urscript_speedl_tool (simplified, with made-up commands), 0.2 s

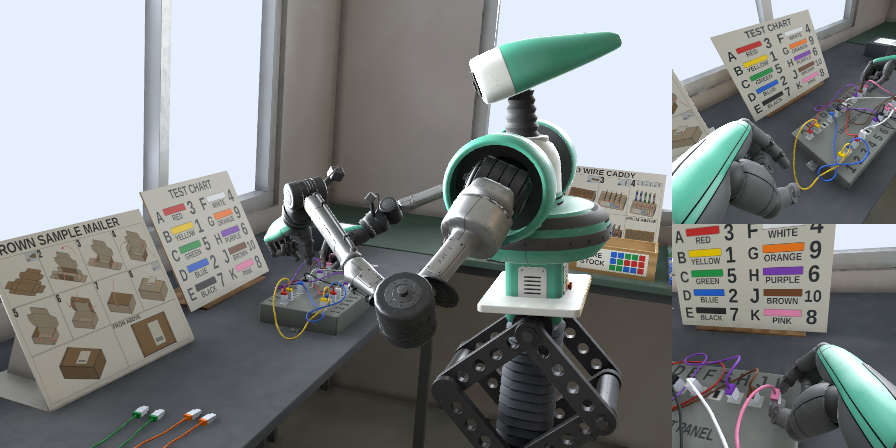R 19 569 2122, -27 76 -59, -89 2 45, 5, tips 17 34 123, 16 63 125, 6 45 63, -10 43 56, -22 42 51. L -44 435 1677, 32 87 36, 73 1 -68, 9, tips 15 -30 124, 15 -64 125, 6 -44 74, -10 -40 66, -21 -39 59. Base. Camera 635, 1 21 98, 100 -6 0

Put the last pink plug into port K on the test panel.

right: speedl(in_tool([0.044, 0.001, -0.046, -0.03, -0.61, -0.01]), a=5)
right: rq_move(234)
right: set_thumb([-0.003, -0.007, 0.003])
right: set_index([-0.004, 0.005, 0.000])
right: set_middle([0.001, -0.007, 0.032])
right: set_ring([0.000, -0.006, 0.021])
right: set_little([0.001, -0.008, 0.023])
left: speedl(in_tool([0.000, 0.000, 0.000, 0.00, 0.00, 0.00]), a=5)
left: rq_move(231)
left: set_thumb([0.000, 0.000, 0.000])
left: set_index([0.000, 0.000, 0.000])
left: set_middle([0.000, 0.000, 0.000])
left: set_ring([0.000, 0.000, 0.000])
left: set_little([0.000, 0.000, 0.000])
set_base([0.000, 0.000, 0.00])
